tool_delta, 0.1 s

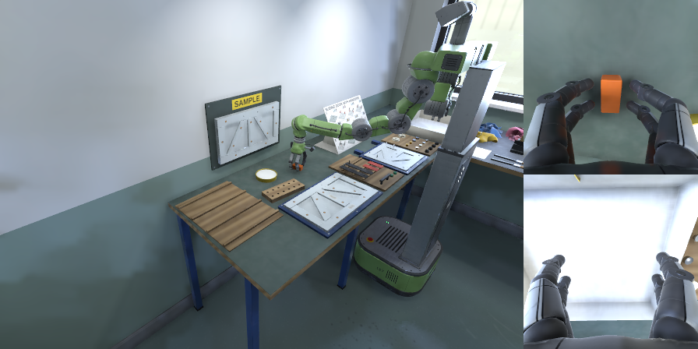R 1244 679 1931, 0 100 0, -72 0 -69, 126, tips 18 -74 147, 18 74 147, -18 74 147, -18 -74 147. L 201 786 1419, 0 100 0, -53 0 -85, 51, tips 18 34 146, 18 -33 146, -18 -33 146, -18 34 146. Base. Camera 809, 0 51 86, 100 0 0

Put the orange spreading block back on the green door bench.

R500500500500500500500i500500500 L500500500500500500508t500504500i500495500m500495500r500505500 B500500500
